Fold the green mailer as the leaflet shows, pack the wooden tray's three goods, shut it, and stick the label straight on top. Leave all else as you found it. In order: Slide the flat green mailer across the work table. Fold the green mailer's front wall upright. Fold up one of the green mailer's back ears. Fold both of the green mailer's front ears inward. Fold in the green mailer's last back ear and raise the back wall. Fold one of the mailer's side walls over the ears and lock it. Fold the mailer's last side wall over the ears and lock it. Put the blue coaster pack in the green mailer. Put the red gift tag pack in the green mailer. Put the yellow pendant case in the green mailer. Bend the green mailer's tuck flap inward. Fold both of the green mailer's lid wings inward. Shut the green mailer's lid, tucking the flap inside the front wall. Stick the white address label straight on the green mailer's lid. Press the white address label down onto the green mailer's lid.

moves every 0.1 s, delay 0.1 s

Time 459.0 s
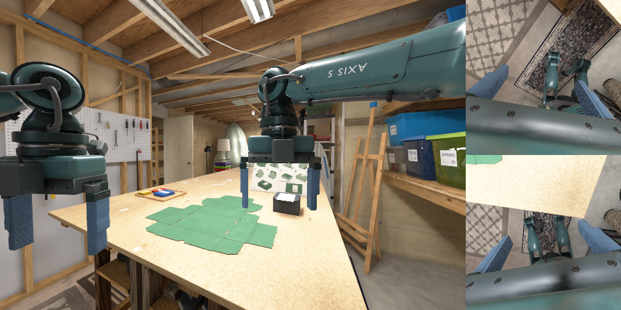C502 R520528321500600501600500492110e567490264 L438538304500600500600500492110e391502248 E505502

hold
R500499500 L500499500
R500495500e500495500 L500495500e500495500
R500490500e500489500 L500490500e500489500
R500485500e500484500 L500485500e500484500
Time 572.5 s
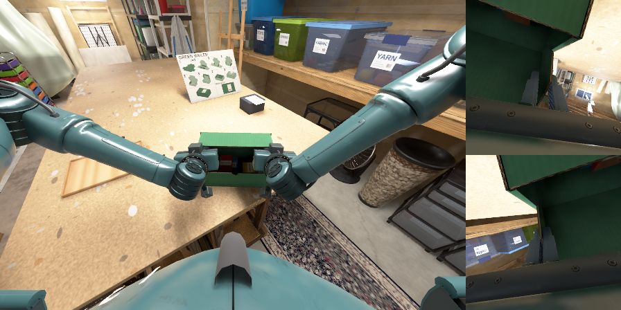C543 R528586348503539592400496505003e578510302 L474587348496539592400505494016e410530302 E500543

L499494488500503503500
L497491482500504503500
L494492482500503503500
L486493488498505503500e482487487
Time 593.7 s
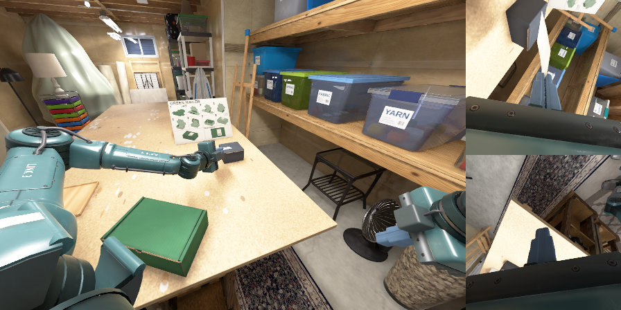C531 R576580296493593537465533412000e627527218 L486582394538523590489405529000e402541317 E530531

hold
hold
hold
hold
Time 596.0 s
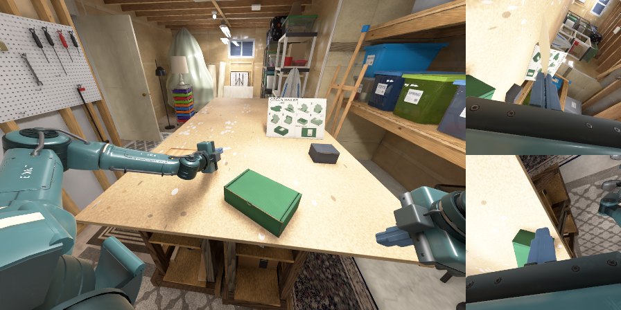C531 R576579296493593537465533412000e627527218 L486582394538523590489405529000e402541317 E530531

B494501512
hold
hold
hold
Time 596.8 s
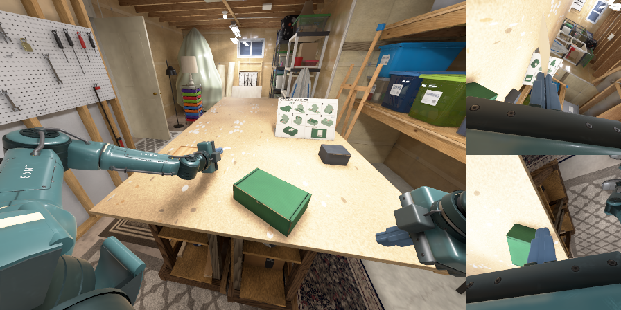C531 R575579297493593537466533412000e627527219 L484582394537523590489405529000e401541316 E529531

E445533
E442535
E460524
hold
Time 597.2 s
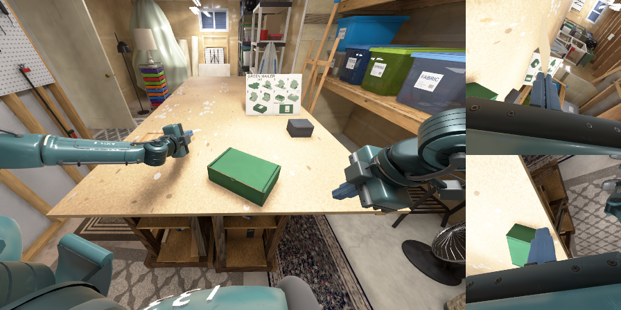C539 R558576313485593534486533406000e625524248 L448579387516523596483405525000e383538293 E516539

hold
hold
hold
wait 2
R496501506499501500500 L511500495500506500500
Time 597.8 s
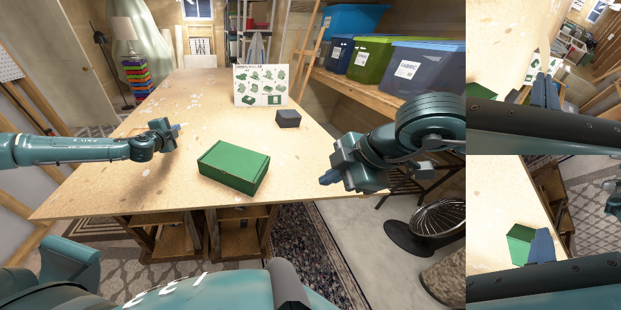C540 R555576314484593534489533406000e625523251 L444579386514523596482405525000e382537290 E515539

R492502514499502500500 L523500490499514500500
R487502522498503501500 L535500485498522500500
R483503528497504501500 L545499480498527500500
R482503531497505501500 L550499477498530500500
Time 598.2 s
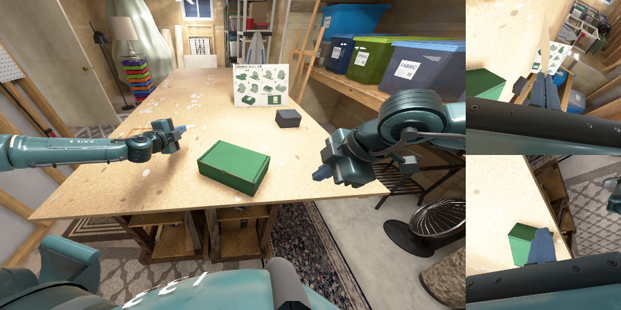C540 R551577321484593532485530406000e619523261 L456579381537524590489405530000e381538288 E515539

R482504531497505501500 L551499477498531500500
R482503530497504501500 L549499478498530500500
R482503529497504500500 L548499478498529500500
R483503529498504500500 L548500478498529500500
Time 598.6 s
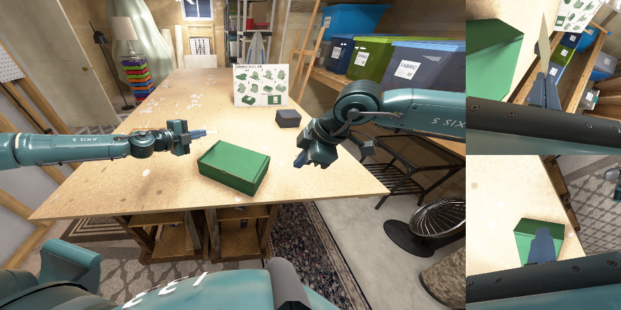C540 R543578335485595528478525405000e608523274 L478578371573527563504406535000e383541292 E515539

R483503530498504501500 L547500478498529500500
R482503530497505501500 L543503478499523500500
R482503530497505501500 L537507480499515500500
R482503529498504501500 L522513486
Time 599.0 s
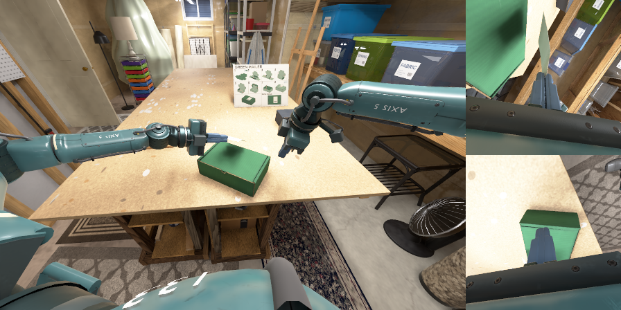C540 R534580348486596524471520406000e595525283 L498579362591528532517407533000e390549300 E515539

R482503529498504501500 L506517492500502500500
R483503528 L499512496
R485503525500501500500
R489502520
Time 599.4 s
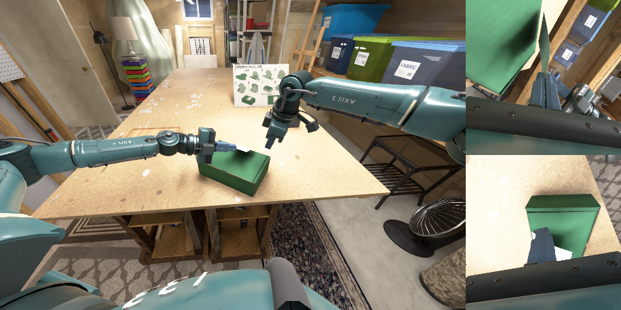C540 R528581359486597522467516407000e584527289 L501585358592528528518407533000e391553300 E515539

R492501514
R496500507
R499500503
hold
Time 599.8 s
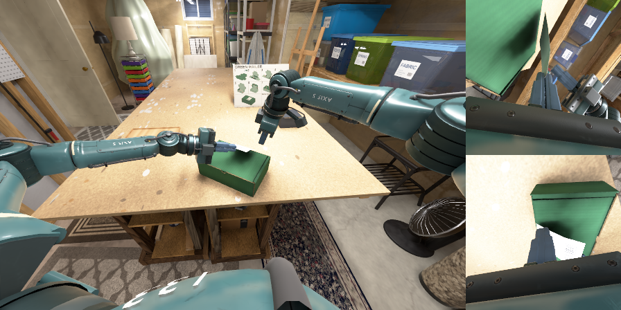C540 R524581365486597522467517407000e575529292 L501585358592528528518407533000e391553300 E515539

R500500500
hold
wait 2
R501499500 L501500500
hold
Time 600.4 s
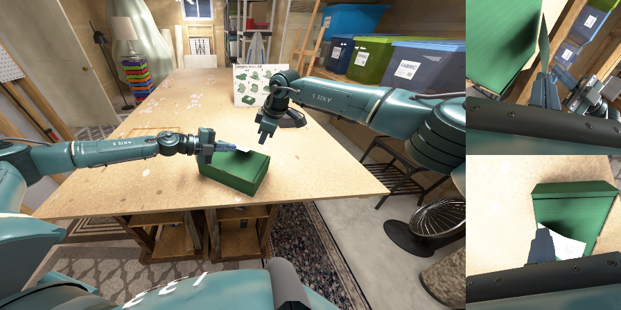C540 R524581365486597522467517407000e575529292 L501585359592528528518407533000e391553300 E515539

hold
hold
R496503502 L498506496
R491506503 L496512492
R486510504 L495515491
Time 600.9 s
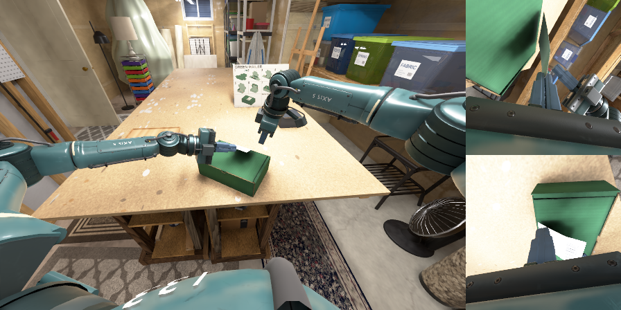C540 R523582366486597522467517407000e573530293 L501587357592528528518407533000e390554299 E515539

R482512505 L495514492
R481513506 L496513492
R481512506 L496512493500501499500e496512492
R481512506 L497509494e497514492
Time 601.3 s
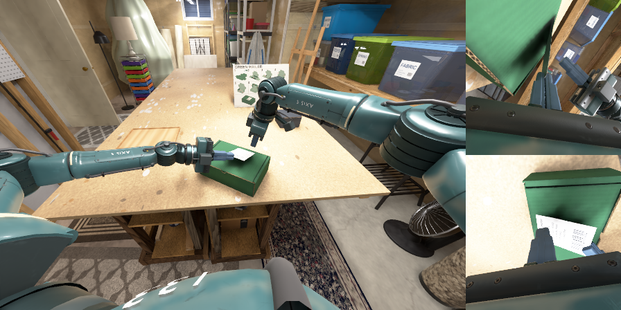C540 R515587368486597522467517407000e565534295 L499592354592528528518407533000e389559296 E515539

R482513506500499500500 L498507496e498508495
R489515503 L499503498e499503498
R497517500 Le499500499
R501518499
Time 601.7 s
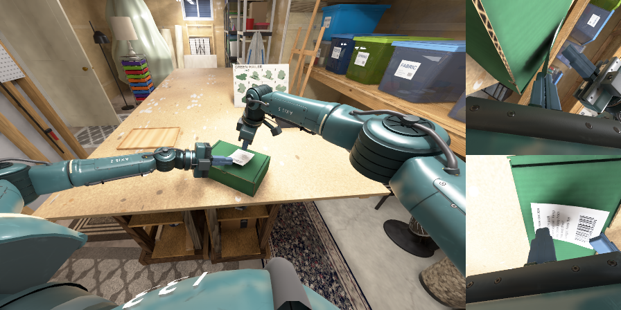C540 R509592370486597522468516407000e558537295 L498595352592527527518407533000e388561295 E515539

R500517499
R499514499
R500510500
R500512500
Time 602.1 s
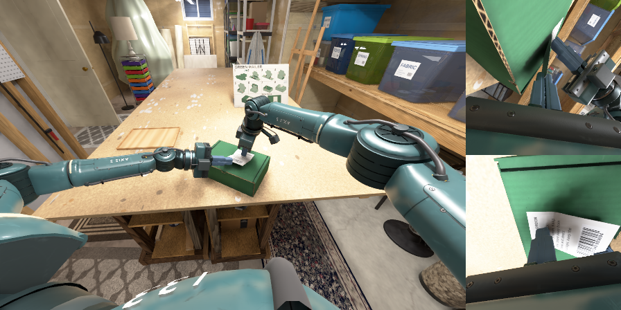C540 R509599370486596522468517407000e559540296 L498595352592527528518407532000e388561295 E515539

R500516500
hold
hold
L500501500499500500518
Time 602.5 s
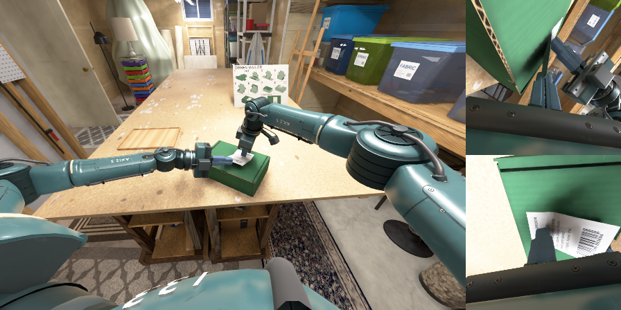C540 R509599370486596523468518407000e559541296 L498595353592527528518407532000e388561296 E515539

R500516500
hold
L500500500500501500500
hold
